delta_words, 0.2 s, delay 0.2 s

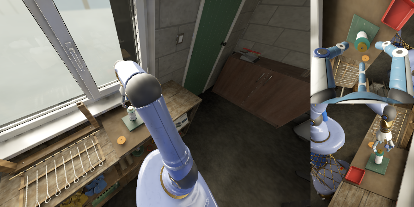R -173 514 493, 0 100 -2, 54 -1 -84, 72, tips 0 -44 146, 38 22 147, -38 22 147. Base. Camera 744, 0 73 68, 100 0 0

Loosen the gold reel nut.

R left 18 up 1 away 8 tipaway 1 cw 11 open 1t500500500i500500500m500500500 B500500500
